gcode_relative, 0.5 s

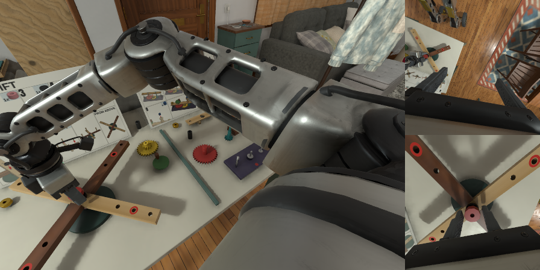R 479 24 92, 0 0 -100, -99 -10 0, 43. L 340 406 546, 0 0 -100, 0 100 0, 110. Base. Head -45 44. Camera 98 -58 501, 51 -51 -69, -71 -71 0

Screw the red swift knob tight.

T1 G91 G1 X-0.5 Y0.1 Z-0.4 A0.0 B-0.2 C57.9 S42.7
